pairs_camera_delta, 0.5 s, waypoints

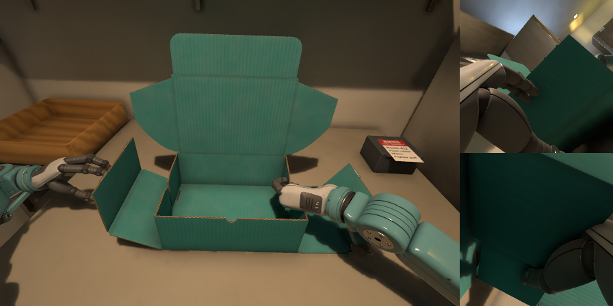R 141 78 530, 1 -20 98, -100 -4 0, 0, tips 17 39 125, 21 52 126, 5 53 124. L -304 77 507, 86 38 34, -51 72 47, 83, tips 15 2 124, 21 -96 126, 4 -96 125. Base. Head 0 36. Camera 451, 0 -81 -58

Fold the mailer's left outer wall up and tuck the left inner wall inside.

R: position x=+1 y=+8 z=+6 rotation rx=+2.5 ry=-0.5 rz=-0.3 thumb thumb_x=-1 thumb_y=+15 thumb_z=-5 index index_x=-1 index_y=-10 index_z=-4 middle middle_x=+0 middle_y=-2 middle_z=-1 | L: position x=+6 y=+6 z=+6 rotation rx=+0.0 ry=+1.9 rz=-1.7 grip=+1 index index_x=+0 index_y=+0 index_z=+0 middle middle_x=+0 middle_y=+0 middle_z=+0 | base forward=+0 left=+0 turn_left=+0.0 | head pan=+0.0 tilt=+0.1
